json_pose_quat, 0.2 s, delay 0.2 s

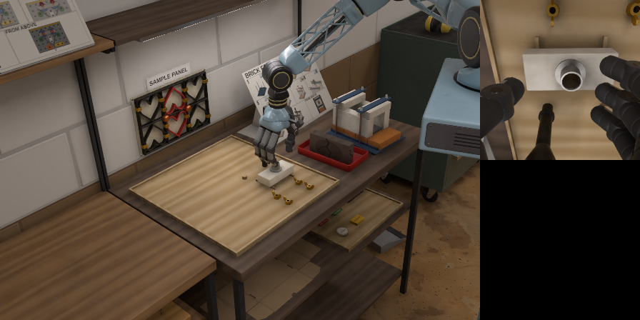R 668 -210 110, 0 0 -100, 39 92 0, 75, tips 0 -50 176, 30 48 178, 0 48 178, -30 48 178. Base. Camera 59 1307 1052, 38 -77 -51, -91 -42 -5
{"arm": {"position": [0.668, -0.210, 0.110], "rotation": [0.001, 0.200, 0.980, -0.001], "gripper": 0.075, "thumb": [0.000, -0.050, 0.176], "index": [0.030, 0.048, 0.178], "middle": [0.000, 0.048, 0.178], "ring": [-0.030, 0.048, 0.178]}, "base": [0.000, 0.000, 0.000]}

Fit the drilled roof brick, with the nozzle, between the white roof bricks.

{"arm": {"position": [0.677, -0.196, 0.098], "rotation": [0.003, 0.171, 0.985, 0.000], "gripper": 0.076, "thumb": [0.000, -0.051, 0.176], "middle": [0.000, 0.049, 0.178]}}
